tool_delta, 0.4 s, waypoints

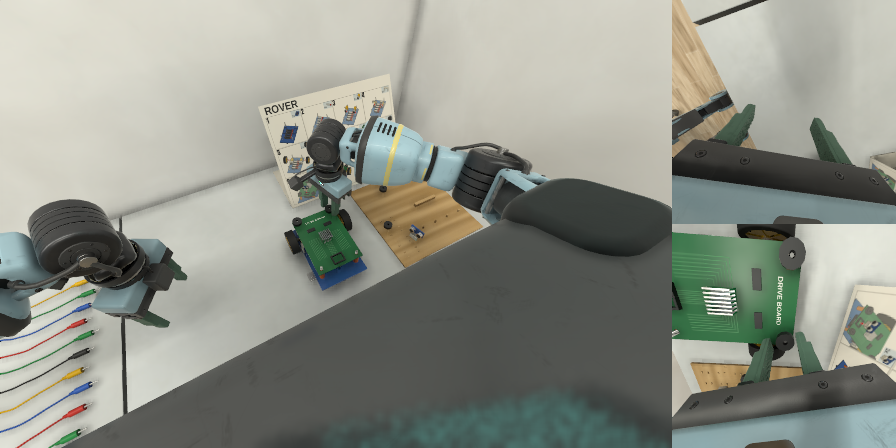R -17 527 443, 0 100 0, -70 0 72, 33. L -308 459 165, 0 100 1, 1 -1 100, 78. Base. Camera 1370, 0 81 59, 100 0 0

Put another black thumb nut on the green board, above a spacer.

R468469478500501455503 L500500500 B500500500
